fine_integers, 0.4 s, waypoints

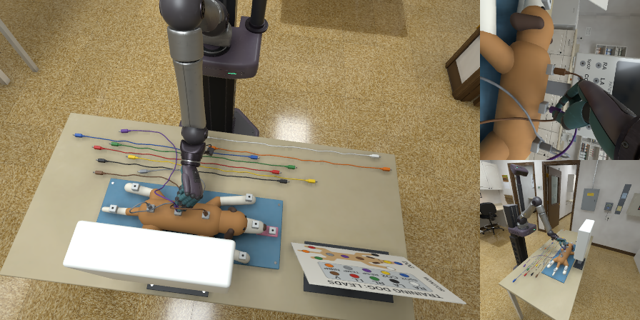R 656 -15 156, 60 -54 -59, 71 70 7, 0, tips 17 38 124, 16 57 125, 7 44 63, -10 43 56, -22 41 51. Base. Camera 920 159 1079, -44 0 -90, -12 99 5
65635,-1521,15622,8890,20352,-3592,0,1704,3812,12360,1598,5676,12512,676,4445,6327,-1006,4299,5605,-2170,4138,5087,0,0,0

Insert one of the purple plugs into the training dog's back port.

65109,-2156,14446,8901,20393,-3619,0,2099,6984,10729,2282,2353,10632,676,4545,6227,-1015,4311,5568,-2128,4140,5096,-3,6,0
